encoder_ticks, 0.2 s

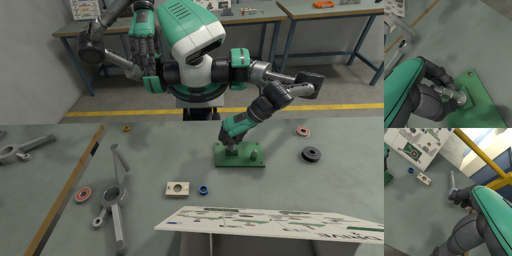R joints 164 40 -73 102 -71 113 -112, 381 -107 314, -1 1 -100, 100 0 -1, 96, tips 15 -12 123, 21 106 124, 4 106 125, -13 107 122, -28 104 102. L joints 115 54 -71 98 121 -83 -41, 528 142 71, 1 -1 -100, -1 100 -1, 12, tips 14 -32 124, 24 -59 125, 6 -59 125, -10 -43 56, -22 -42 51. Torso joints 87. Base. Camera 980 77 573, -72 -11 -69, -6 99 -9
3911,2506,1216,3210,1245,3335,775,96,15,-12,123,21,106,124,4,106,125,-13,107,122,-28,104,102,3352,2666,1244,3159,3421,1100,1580,12,14,-32,124,24,-59,125,6,-59,125,-10,-43,56,-22,-42,51,87,0,0,2048

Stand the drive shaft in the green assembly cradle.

3911,2505,1216,3210,1245,3335,775,96,15,-12,123,21,106,124,4,106,125,-13,107,122,-28,104,102,3354,2664,1245,3156,3421,1099,1580,11,14,-31,124,24,-60,125,6,-59,125,-10,-43,56,-21,-41,51,87,0,0,2048
